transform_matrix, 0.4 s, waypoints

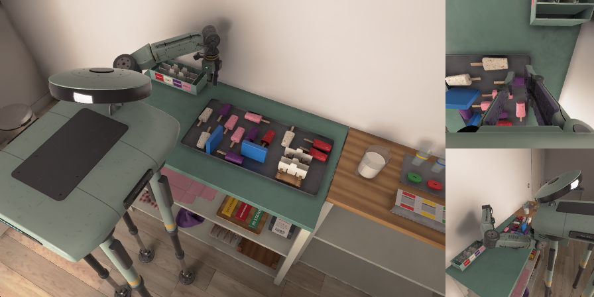R 713 -14 148, 1 0 -100, 100 1 1, 18. Base. Camera -288 -557 1124, 55 26 -79, 45 -89 2
matrix: -0.010 1.000 0.005 0.713 1.000 0.010 0.003 -0.014 0.003 0.005 -1.000 0.148; gripper: 0.018
base: 0.000 0.000 0.000

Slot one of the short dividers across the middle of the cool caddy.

matrix: -0.009 1.000 0.003 0.676 1.000 0.009 -0.004 -0.153 -0.005 0.003 -1.000 0.149
